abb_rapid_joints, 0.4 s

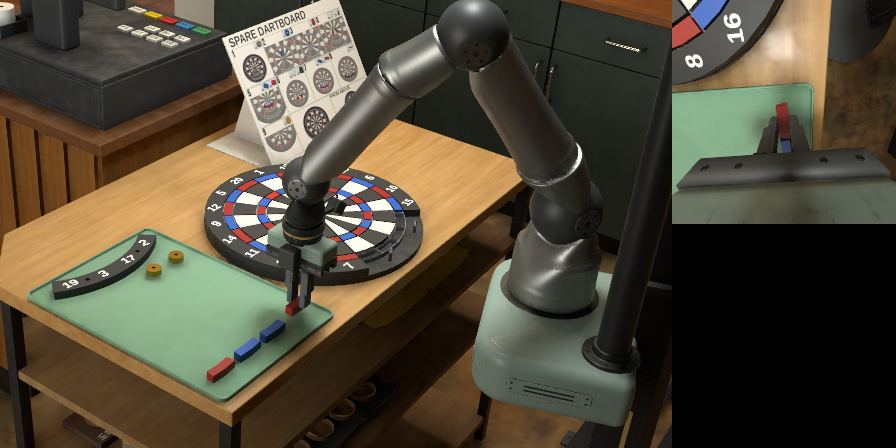R joints -42 30 -30 122 27 33 102, 444 123 45, 0 0 -100, -95 32 0, 15. Torso joints 488. Base. Camera 76 1518 1029, 19 -84 -50, -96 -26 7
MoveAbsJ [-42.3,30.4,-30.0,122.4,26.8,33.5,101.7], vmax, fine, tool0;
g_MoveTo 15.4;
Set_torso [488.4];
Set_base [0.0,0.0,0.0];

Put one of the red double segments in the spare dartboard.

MoveAbsJ [-39.7,22.7,-34.4,128.1,22.1,34.8,97.6], vmax, fine, tool0;
g_MoveTo 0.3;
Set_base [-0.1,-0.1,0.0];
